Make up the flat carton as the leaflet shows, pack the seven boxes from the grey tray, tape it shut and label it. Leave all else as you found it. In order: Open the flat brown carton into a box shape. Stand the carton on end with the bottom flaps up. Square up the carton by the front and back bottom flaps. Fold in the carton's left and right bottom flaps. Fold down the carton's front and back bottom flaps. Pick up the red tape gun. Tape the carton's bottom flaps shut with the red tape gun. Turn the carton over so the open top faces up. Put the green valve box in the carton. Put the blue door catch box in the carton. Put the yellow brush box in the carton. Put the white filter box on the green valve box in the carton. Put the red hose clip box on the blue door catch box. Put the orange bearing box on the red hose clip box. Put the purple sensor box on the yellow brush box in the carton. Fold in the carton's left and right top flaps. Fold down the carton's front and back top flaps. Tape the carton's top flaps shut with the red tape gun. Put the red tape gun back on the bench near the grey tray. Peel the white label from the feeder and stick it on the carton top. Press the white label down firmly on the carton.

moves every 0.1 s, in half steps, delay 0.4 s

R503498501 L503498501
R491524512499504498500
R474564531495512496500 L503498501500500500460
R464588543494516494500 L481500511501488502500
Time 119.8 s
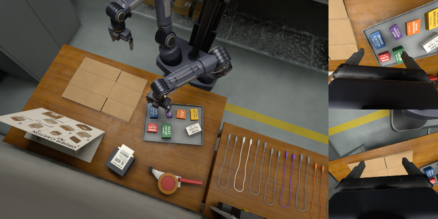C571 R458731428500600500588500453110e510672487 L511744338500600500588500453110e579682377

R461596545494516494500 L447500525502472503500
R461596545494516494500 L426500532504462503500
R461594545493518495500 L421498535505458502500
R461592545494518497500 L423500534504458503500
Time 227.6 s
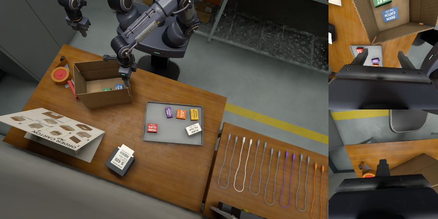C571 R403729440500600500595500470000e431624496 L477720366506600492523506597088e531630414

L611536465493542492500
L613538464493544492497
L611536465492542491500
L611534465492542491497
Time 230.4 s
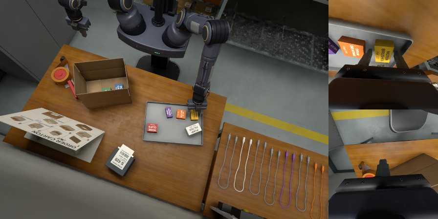C571 R403729440500600500595500470000e431623496 L568779337501593463600501504064e566651387

hold
L503498501500500500497
hold
L498498501500500500497
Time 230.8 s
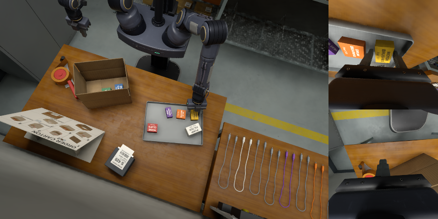C571 R403729440500600500595500470000e431623496 L568779337502593462600500504054e564651386

hold
L501500502500500500497
L501500502
L501498502500500500497
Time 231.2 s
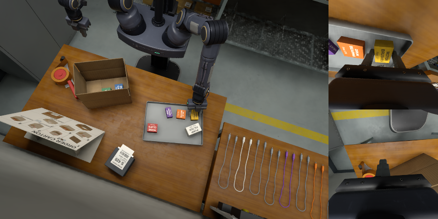C571 R403729440500600500595500470000e431623496 L569779337501593462600500504048e565651386

hold
hold
L499498503500500500497
hold
hold
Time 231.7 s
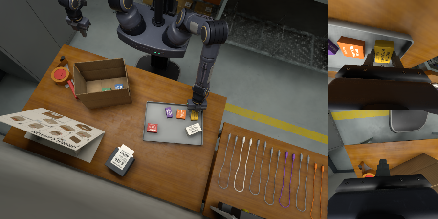C571 R403729440500600500595500470000e431623496 L569779337502593463600500504044e565651386

hold
L500480500
L500458500
L501432502
L497414504500504500500e561454567
L481402506500522500500e579458579
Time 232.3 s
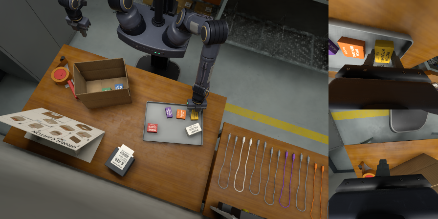C571 R403729440500600500595500470000e431623496 L568778337502593463600500504044e566650387

L461398508500540500500e574466582
L441398513500544500500e547470575
L426402516501540502500e518470561
L419404518499538503500e503472551
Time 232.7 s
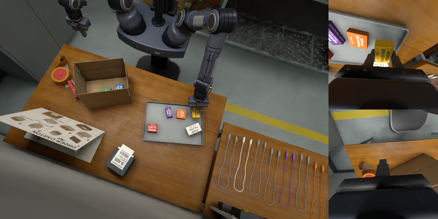C571 R403729440500600500595500470000e431623496 L568765337501593463600500503044e573642397

L419410518498538501500
L414414518500540500500
L410416519501540502500
L404426522501540502500
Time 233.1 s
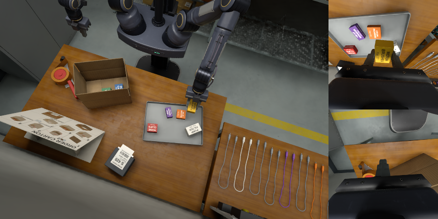C571 R403729440500600500595500470000e431623496 L556743339490593464596500474044e583635413

L396436524500542500500
L390452525500542500500
L387466527500542500500
L380480528500542500500
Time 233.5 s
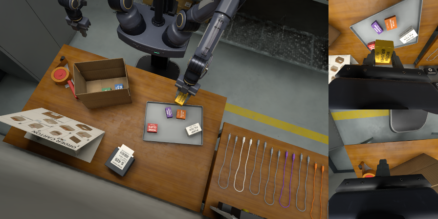C571 R403729440500600500595500470000e431623496 L538725343480593468585500447044e582631421

L380492528501540502500
L380496528499542503500e465528435
L380498528498542501500e457532432
L383498529500542500500
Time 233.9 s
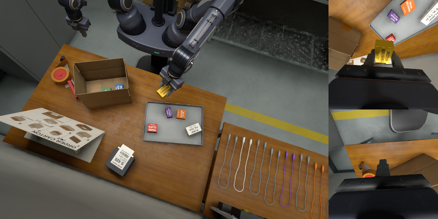C571 R403729440500600500595500470000e431623496 L514714348471593476564500423044e579631417

L383498529500540500500
L382498527499526503500
L382498527499510503500
L386496525
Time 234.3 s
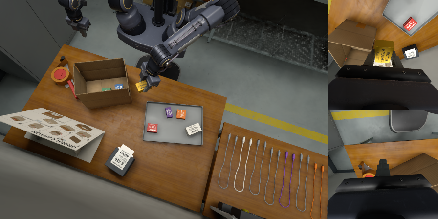C571 R403729440500600500595500470000e431623496 L487713353465593486536500407044e571637403

L384496526500500500500
L383498524
L385500523e398534493
L384500526e395538501
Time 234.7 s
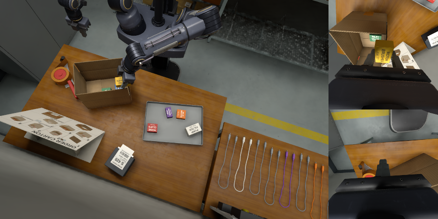C571 R403729440500600500595500470000e431623496 L458713359463593494517500401044e549644391

L389506523e396542510
L398526523
L416552518
L453576510
